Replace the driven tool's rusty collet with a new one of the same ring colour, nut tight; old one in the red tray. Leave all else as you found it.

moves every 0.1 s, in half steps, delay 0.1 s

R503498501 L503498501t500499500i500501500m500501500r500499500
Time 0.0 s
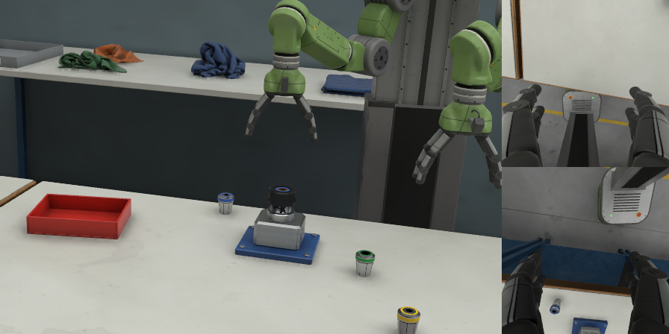C517 R523601658500600500600500495126t518426647i518574647m482574647r482426647e576562709 L606601589500600500400500504126t518574647i518426647m482426647r482574647e643557654

L501486502t500495500i500505500m500505500r500495500
L501464502i500505500m500505500r500495500
L501452504t500495500i500505500m500505500r500495500
L503452503t500498500i500501500m500501500r500499500
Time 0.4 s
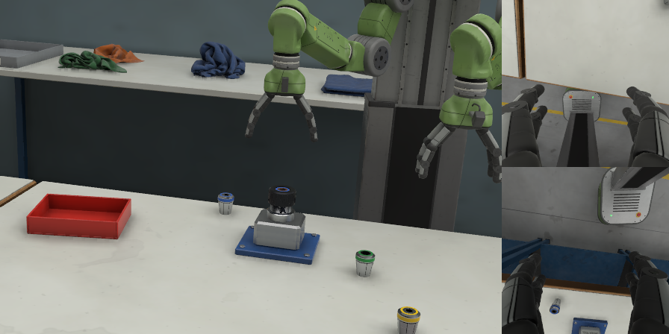C517 R523601658500600500600500495126t518426647i518574647m482574647r482426647e576562709 L606597589500600500400500504122t518569647i518431647m482431647r482569647e643557653

L503468501t500494502i500511503m500511503r500489503
L503484501t500499500i500501500m500501500r500499500
Lt500496501i500508501m500508501r500492501
Lt500490502i500516502m500516502r500484502
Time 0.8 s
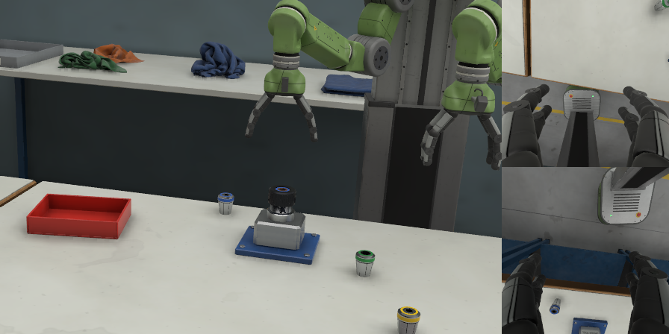C517 R523601658500600500600500496126t518426647i518574647m482574647r482426647e576562709 L606591589500600500400500504113t518565648i518437648m482437648r482563648e642555652

Lt500499500i500501500m500501500r500499500
Lt500505498i500492498m500492498r500508498
hold
L504498505
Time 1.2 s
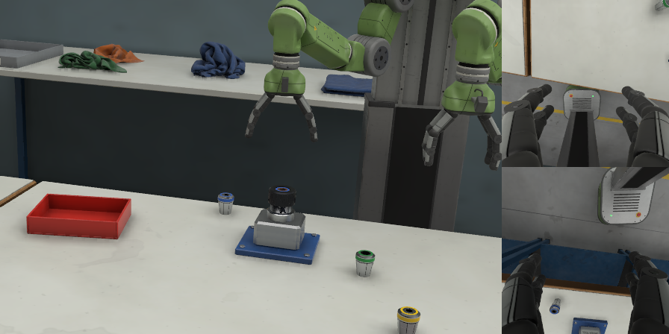C517 R523601658500600500600500496126t518426647i518574647m482574647r482426647e576562709 L606592589500600500400500504110t518564647i518438648m482438648r482562648e642555652

hold
hold
hold
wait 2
Re497508499
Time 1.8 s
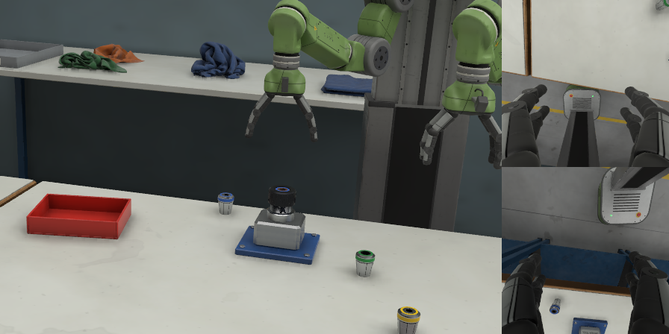C517 R523601658500600500600500496126t518426647i518574647m482574647r482426647e576562709 L606592589500600500400500504117t518567646i518434647m482434647r482566647e642555652

Re496516495 Le499500498
L503498503
Re497512497 Le500496500
hold
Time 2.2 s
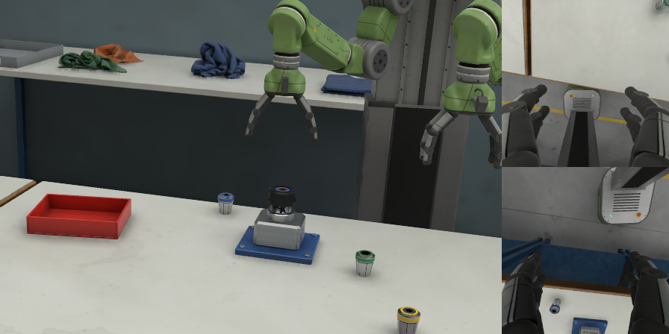C517 R523601658500600500600500496126t518426647i518574647m482574647r482426647e576564709 L606591589500600500400500504117t518567646i518434647m482434647r482566647e642555652

hold
hold
hold
B503496498
B510487493
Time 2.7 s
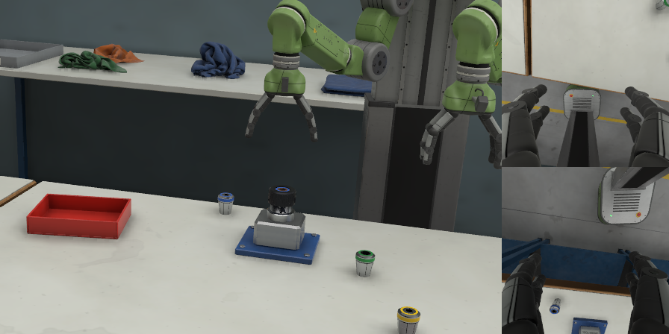C517 R523601658500600500600500496126t518426647i518574647m482574647r482426647e575565708 L606591589500600500400500504117t518567646i518434647m482434647r482566647e642555652

B519475487
B527464482
B533455478
B537449475
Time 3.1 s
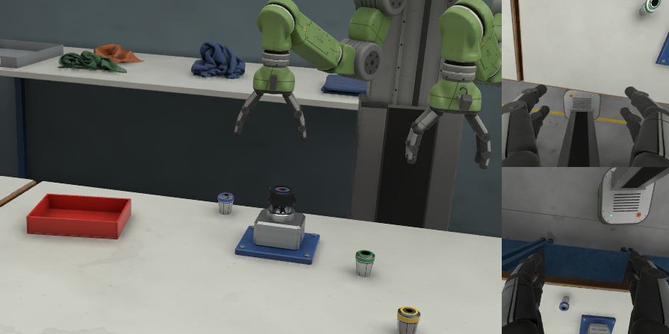C517 R514600655499600500600501492126t518426647i518574647m482574647r482426647e566565703 L595591584499600500400499507117t518567646i518434647m482434647r482566647e631555645

R493504498 B539447474
B538448474
B535452476
B530459479
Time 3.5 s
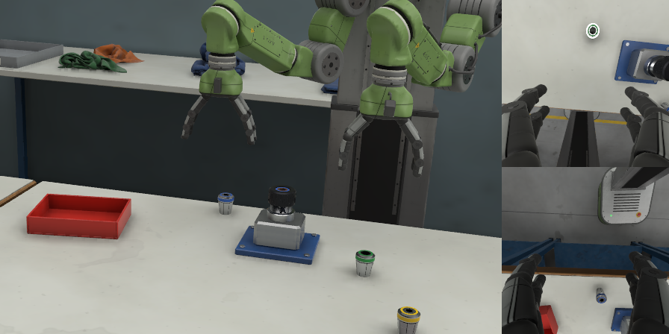C517 R485602648500600500599500485126t518426647i518574647m482574647r482426647e543565693 L560592571501600500401501515117t518567646i518434647m482434647r482566647e603555630

B524468483
B517478488
B508489495
hold
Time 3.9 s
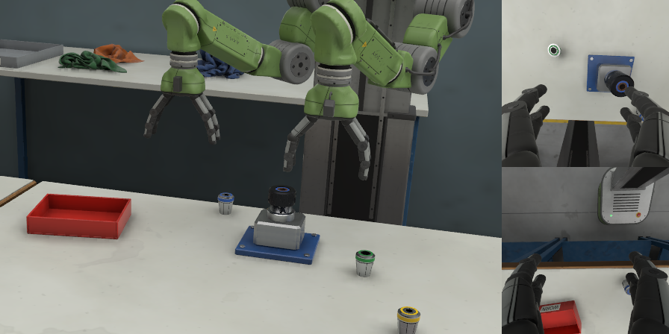C517 R467602645501600500598499480126t518426647i518574647m482574647r482426647e527565688 L538592564501600500402501520117t518567646i518434647m482434647r482566647e584555622

hold
hold
hold
hold
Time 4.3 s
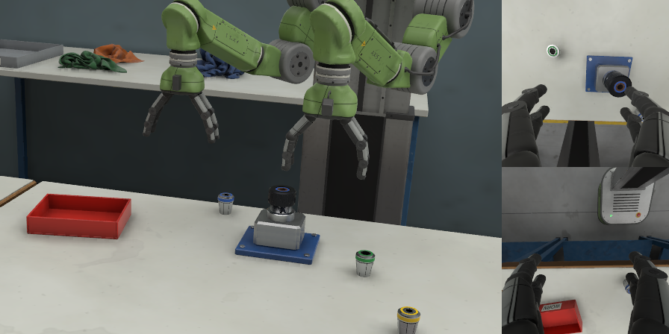C517 R468601646500600500598500480126t518426647i518574647m482574647r482426647e526565687 L539591565500600500402500520117t518567646i518434647m482434647r482566647e583555622

hold
hold
hold
hold
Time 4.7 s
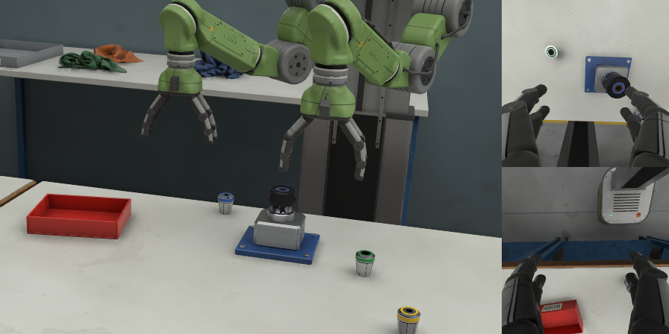C517 R466601645500600500598500480126t518426647i518574647m482574647r482426647e526565687 L537592564501600500402500520117t518567646i518434647m482434647r482566647e583555621

R503494492t500502500i500499500m500499500r500501500 L501496504500514500500t500496500i500501500m500501500r500499500
R501492480t500507500i500493500m500493500r500507500 L494498502500528500500t500490500i500507500m500507500r500493500
R496490467t500512500i500488500m500488500r500512500 L488498502500534500500t500487500i500512500m500512500r500488500
R493490460t500511500i500489500m500489500r500511500e477484483 L484498504500534500500t500490500i500511500m500511500r500489500e496498500
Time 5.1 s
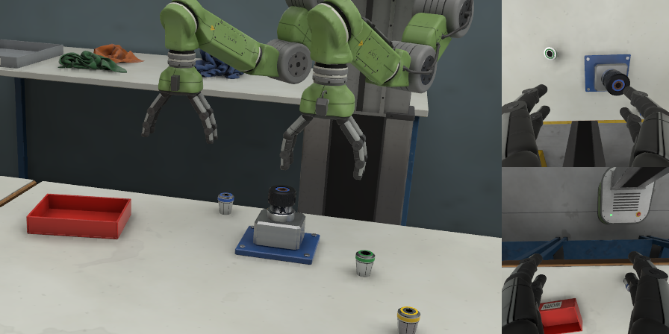C517 R467601643500600500598500480126t518429647i518571647m482571647r482429647e524565686 L537591565500600500404500529110t518563646i518436647m482436647r482564647e582554621

R492488452t500509499i500490499m500490499r500510499e473478478 L482498505500534500500t500494500i500511500m500511500r500489500
R494484445t500506500i500489500m500489500r500511500 L481496505500536500500t500496500i500512500m500512500r500488500
R495482442t500504500i500489500m500489500r500511500 L479496506501536502500t500496500i500512500m500512500r500488500
R495482442t500505500i500488500m500488500r500512500 L478498504501534502500t500494500i500512500m500512500r500488500
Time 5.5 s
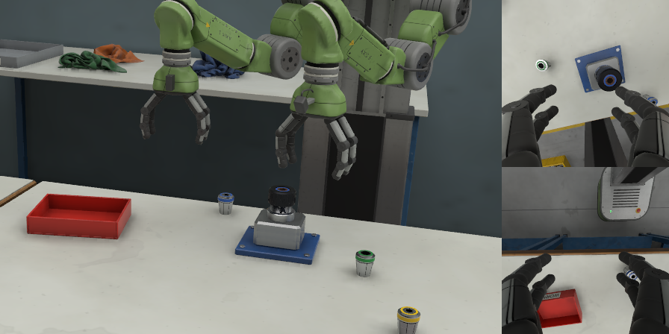C517 R465598633500600501598500480099t518442647i518556647m482556647r482444647e519561682 L533591565501600500414501552085t518552646i518451647m482451647r482549647e580552621

R495482442t500507500i500489500m500489500r500511500 L476496505498534501500t500492500i500511500m500511500r500489500
R492482441t500508500i500489500m500489500r500511500 L474496505498534501500t500492500i500505500m500505500r500495500
R493482443t500509500i500488500m500488500r500512500 L476496505500534500500t500492500i500505500m500505500r500495500
R493482443t500509500i500495500m500495500r500505500 L478496504500534500500
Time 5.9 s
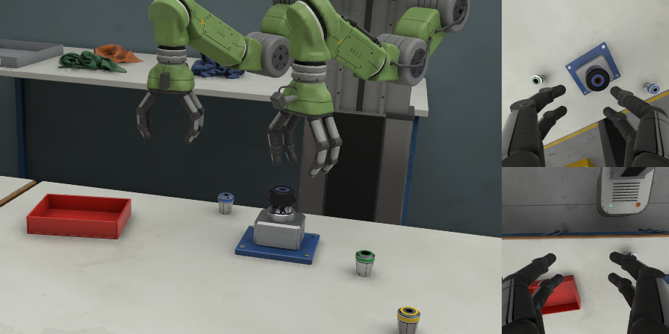C517 R463595621500600501598500480077t518450647i518543647m482543647r482457647e512560674 L528591566501600500430501571064t518543646i518463647m482463647r482537647e577550620

R496482444t500509500i500495500m500495500r500505500 L482498505500534500500t500495499i500510498m500510498r500490498
R496482446t500509500i500497500m500497500r500503500 L485498506501534502500t500498500i500501500m500501500r500499500
R497484454t500502500i500494499m500494499r500506499 L489496504501534502500t500497500i500503500m500503500r500497500
R497488463t500509498i500483496m500483496r500517496 L491496504500534500500t500497501i500496501m500496501r500504501
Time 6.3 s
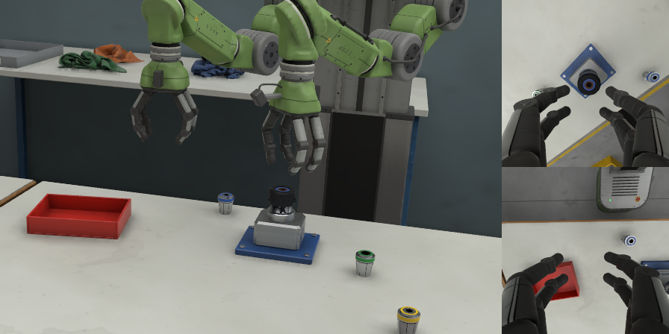C517 R462592609500600501598500480059t518461647i518536647m482536647r482464647e506557666 L523591566501600500449500586051t518537646i518470646m482470646r482530646e575548620

R498490473t500503500i500499500m500499500r500501500 L493496503500534500500
R500494483i500504501m500504501r500496501 L497498503500532500500
R502494493t500499501 L501498504501520502500i500499500m500499500r500501500
L501498504499508503500
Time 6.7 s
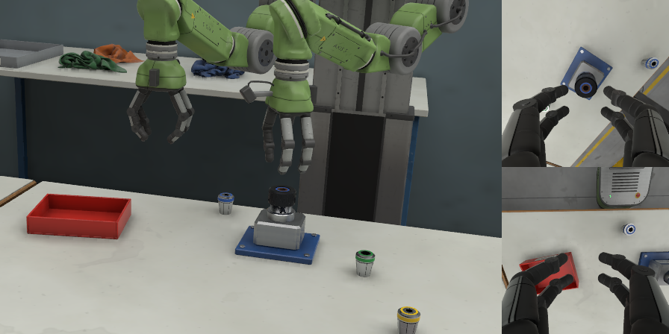C517 R461591602500600500598500480048t518466646i518530646m482530646r482470646e503556661 L521590566501600500472500596052t518534647i518466647m482466647r482534647e574544620

hold
R503500501
hold
hold
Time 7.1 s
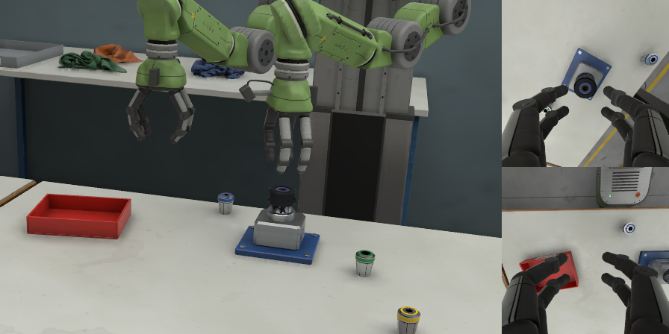C517 R461590602500600500598500480052t518466647i518533647m482533647r482467647e503556660 L521590566500600500475500597052t518534647i518466647m482466647r482534647e574543621

hold
hold
R504496505
R506494504
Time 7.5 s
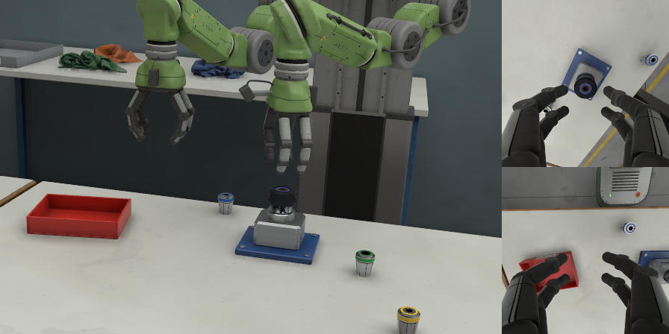C517 R461590602500600500598500480052t518466647i518533647m482533647r482467647e503556660 L521590566500600500475500597052t518534647i518466647m482466647r482534647e574543621

hold
hold
hold
R501496502 L503518503500506500500t500499500i500501500m500501500r500499500e500494500
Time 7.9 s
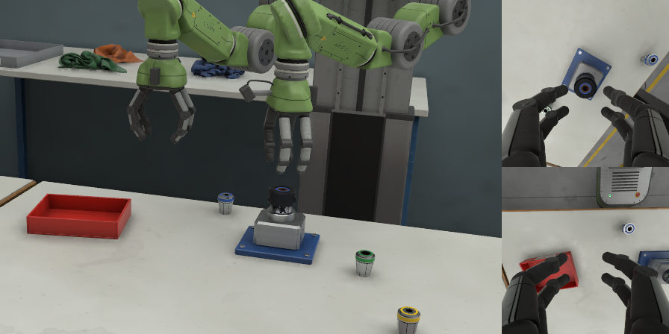C517 R461590602500600500598500480052t518466647i518533647m482533647r482467647e503555661 L521590566500600500475500597052t518534647i518466647m482466647r482534647e574543621

L503540503500510500500
R503496503 L503558503500512500500
L503560501500512500500t500497500i500503500m500503500r500497500
L503552501500512500500t500491500i500508500m500508500r500492500
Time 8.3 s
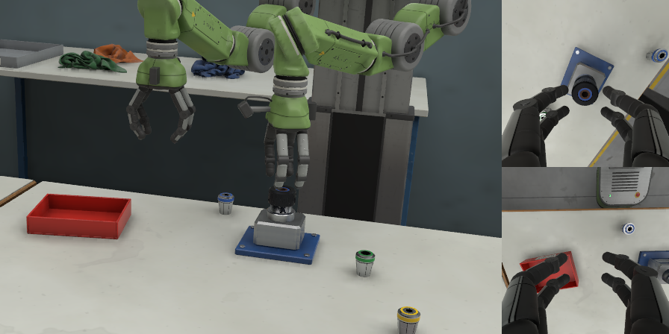C517 R461590602500600500598500480052t518466647i518533647m482533647r482467647e503555661 L521599566501600500482500598050t518533647i518467647m482467647r482533647e575543621

L503536501498512501500t500488500i500512500m500512500r500488500
L503518501t500494500i500506500m500506500r500494500
L503506503t500494498i500509497m500509497r500491497
Lt500486494i500520492m500519492r500481492
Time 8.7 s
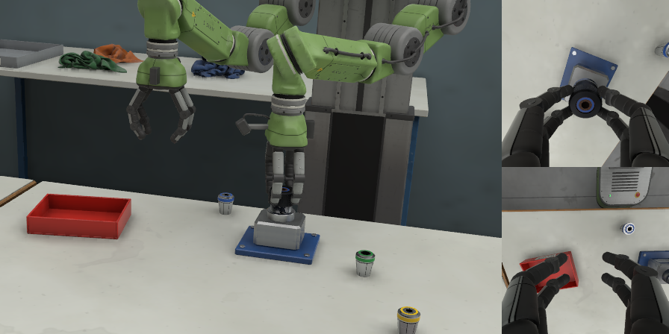C517 R461590602500600500598500480052t518466647i518533647m482533647r482467647e503555661 L521606566501600500488500599035t519525647i518474647m482475647r482525647e575546621

Lt500478490i500532485m500531486r500470486
Lt500478491i500533486m500531486r500470487
hold
L503498503500500500500m500530487
hold
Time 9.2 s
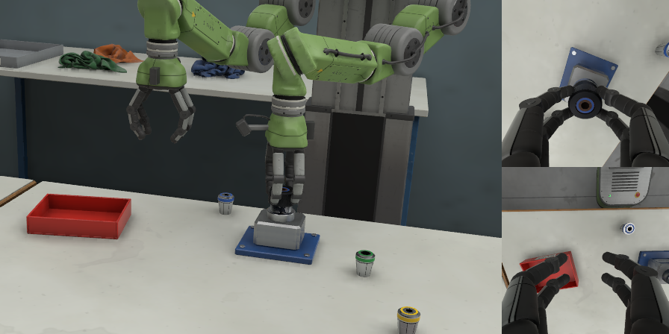C517 R461590602500600500598500480052t518466647i518533647m482533647r482467647e503555661 L521606566501600500488500599031t519523646i518476646m482477645r482522645e575546622

L503498503500492500500
L503498503500476500500
L503498503500446500500
L503498503500410500500
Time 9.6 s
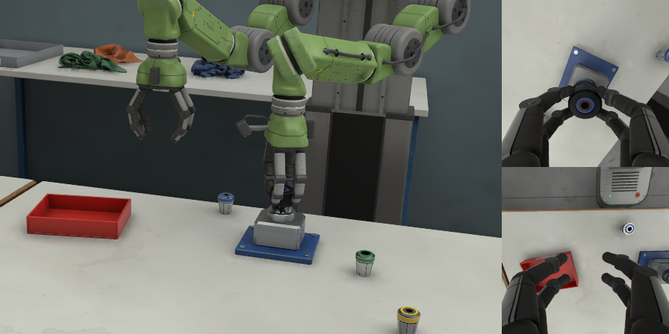C517 R461590602500600500598500480052t518466647i518533647m482533647r482467647e503555661 L521606566501600500478500598031t519523646i518476646m482477645r482522645e575546622

L503496503500384500500
L503496503500376500500
L503496503500374500500
L503496503500374500500
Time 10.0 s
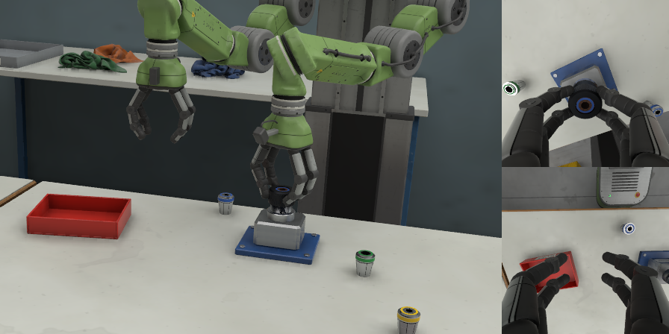C517 R461590602500600500598500480052t518466647i518533647m482533647r482467647e503555661 L521606566501600500415500553031t519523646i518476646m482477645r482522645e575547621

L503496503498376501500
L503496503498376501500
L503496503500376500500
L503496501500376500500
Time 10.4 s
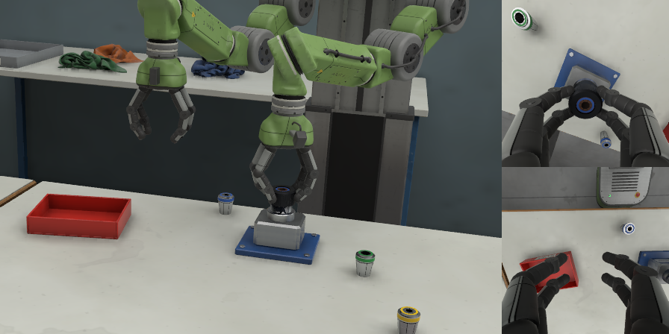C517 R461590602500600500598500480052t518466647i518533647m482533647r482467647e503555661 L520606566500600500405500468031t519523646i518476646m482477645r482523645e575548622

L503496501500376500500
L503496503500376500500
L505496502500376500500
L505496502500376500500
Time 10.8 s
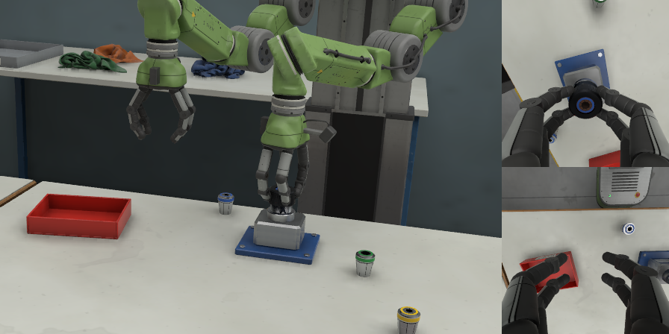C517 R461590602500600500598500480052t518466647i518533647m482533647r482467647e503555661 L520606566500600500464500407031t519523646i518476646m482477645r482523645e575549621

L505496502500376500500
L505496502500376500500
L505496502500376500500
L505494502500376500500
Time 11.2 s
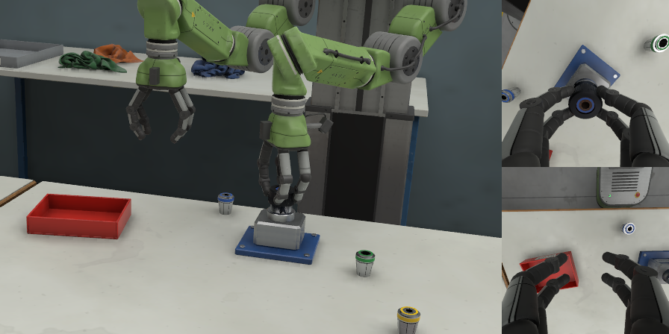C517 R461590602500600500598500480052t518466647i518533647m482533647r482467647e503555661 L520606566500600500549500413031t519523646i518476646m482477645r482523645e575550621

L505494502500376500500
L505494502500376500500t499479491i501531486m501529487r501471487
L505494502500376500500
L505494502500376500500i501531486m501529487r501471487
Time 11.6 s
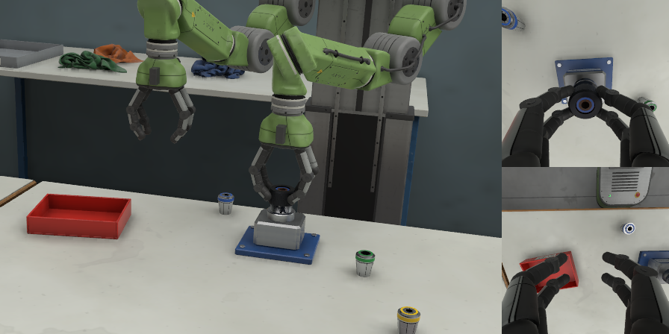C517 R461590602500600500598500480052t518466647i518533647m482533647r482467647e503555661 L520606566500600500598500482031t519523646i518476646m482477645r482523645e575550621

L505494502500376500500i501531486m501529487r501471487
L503494503500376500500i501531486m501529487r501471487
L503494503500376500500i501531486m501529487r501471487
L503494503500376500500i501531486m501529487r501471487
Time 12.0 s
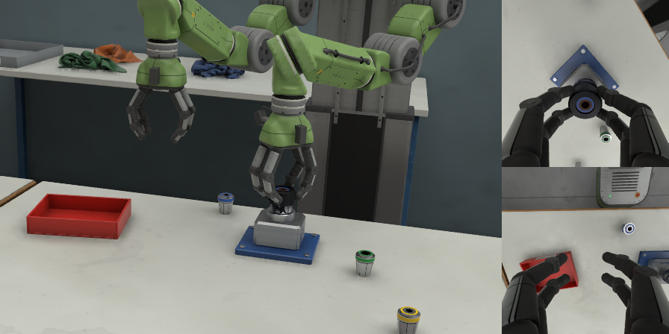C517 R461590602500600500598500480052t518466647i518533647m482533647r482467647e503555661 L521606566501600500577499564031t519523646i518476646m482477645r482523645e575550621

L503494503498402501500i501531486m501529487r501471487
L503494503498448501500i501531486m501529487r502471487
Li502531486m502529487r502471487
Li502531486m502529487r502471487
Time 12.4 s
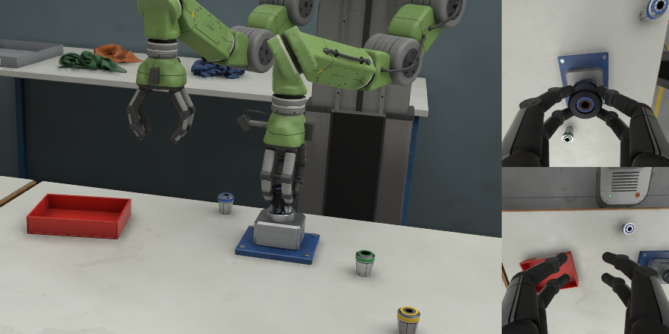C517 R461590602500600500598500480052t518466647i518533647m482533647r482467647e503555661 L521606566501600500531500595031t519523646i518476646m482477645r482522645e575551621

Li502531486m502529487r502471487
Lt499489496i501517494m501516495r501485495
L503496503t500499500i500501500m500501500r500499500
L503498503t500501500i500499500m500499500r500501500
L503500503t500501500i500499500m500499500r500501500
L503500501500528500500t500502500i500499500m500499500r500502500
L503500501502574499500t500503500i500499500m500499500r500502500
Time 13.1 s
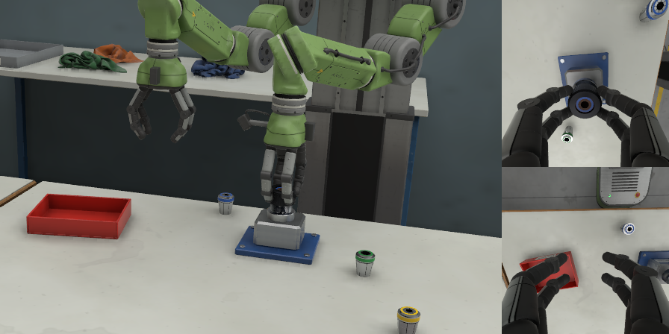C517 R461590602500600500598500480052t518466647i518533647m482533647r482467647e503555661 L521606566500600500531500595036t519525646i518473646m482474646r482524646e575551621

L503500501502610499500t500504500i500498500m500497500r500504500
L501500504501622502500r500502500
L501498504501624502500t500501500
L503498503500626500500m500499500r500502500
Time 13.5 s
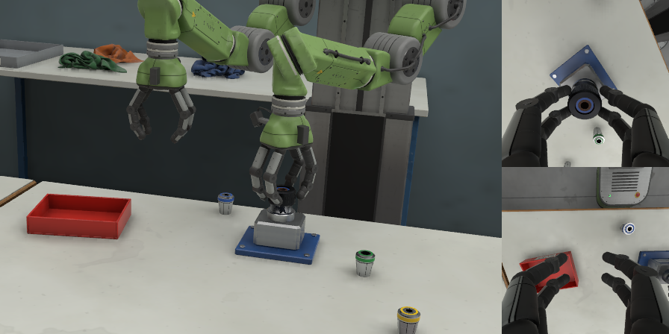C517 R461590602500600500598500480052t518466647i518533647m482533647r482467647e503555661 L521606566500600500583500556042t519529646i518471646m482472646r482528646e575550621

L503496501500626500500t499501500i500499500m500499500
L503498501500626500500m500499500r500502500
L503498501500624500500m500498500
L503500501500624500500t500501501r500502501
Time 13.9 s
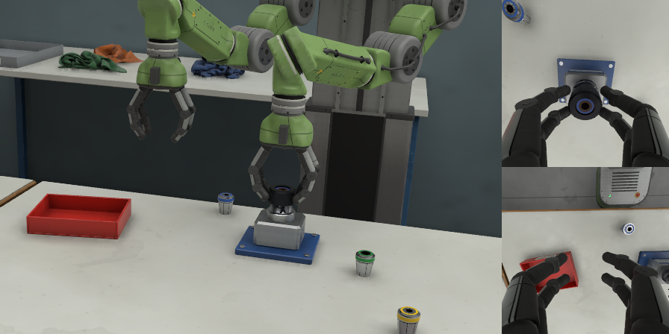C517 R461590602500600500598500480052t518466647i518533647m482533647r482467647e503555661 L521606566500600500596500471044t519530646i518470646m482471646r482529646e575550621

L503498501501624502500e500502500
L503498503501626502500i500499500
L503496501500626500500
L503496501500624500500
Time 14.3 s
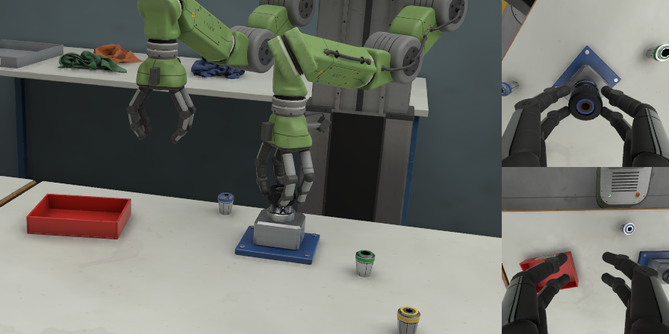C517 R461590602500600500598500480052t518466647i518533647m482533647r482467647e503555661 L521606566500600500538500407045t519531647i518470646m482469646r482531647e575550621

L503498503500624500500m500500501
L503500503500624500500
L503498501498624501500
L503498501501626502500
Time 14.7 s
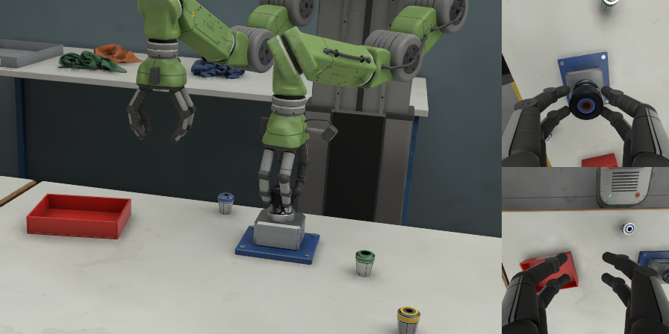C517 R461590602500600500598500480052t518466647i518533647m482533647r482467647e503555661 L521606566501600500453501412046t519531647i518469646m482469647r482531647e575549621

L503498501501626502500
L503498501500624500500
L503498503500624500500e499498498
L503498503500624500500
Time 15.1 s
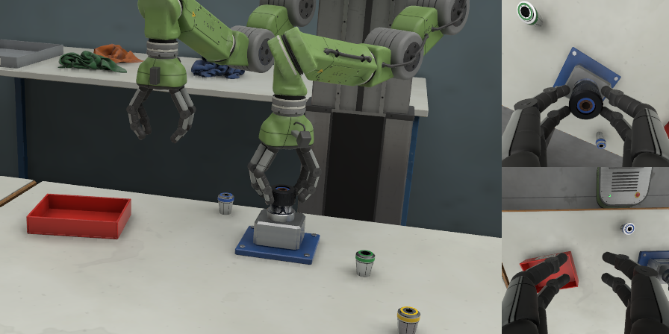C517 R461590602500600500598500480052t518466647i518533647m482533647r482467647e503555661 L521606566500600500402500481046t519531647i518469646m482469647r482531647e575547621

L503498501501624502500
L503498501501624502500
L503500501500626500500
L503498503500626500500
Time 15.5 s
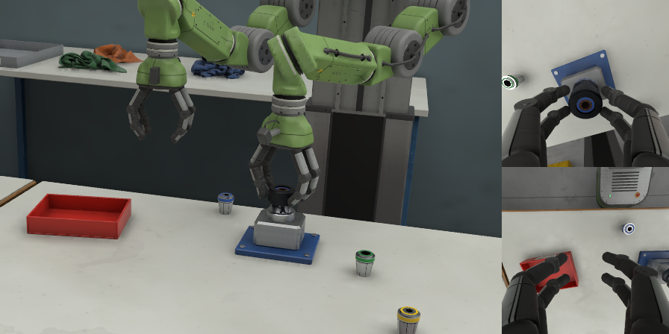C517 R461590602500600500598500480052t518466647i518533647m482533647r482467647e503555661 L521606566500600500423500564046t519531647i518469646m482469647r482531647e575547621

L503498501500604500500t500494500i500504501m500506500r500495500
L503498501501566502500
L503498501501530502500t500494500i500505500m500506500r500495500
Li500506500m500504500r500495500
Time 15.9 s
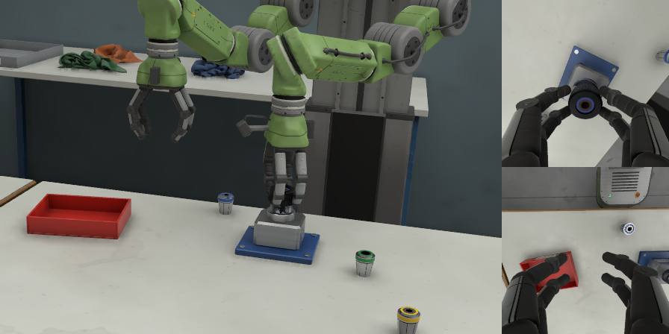C517 R461590602500600500598500480052t518466647i518533647m482533647r482467647e503555661 L521606566501600500484500599039t519526647i518471647m482473647r482528647e575545621

L503498503500472500500t500493497i500509497m500509497r500491497
L503498503500422500500t500488496i500516495m500517494r500484495
L503498501500386500500t500487495i500517494m500518493
L503496501500374500500i500517494r500485495
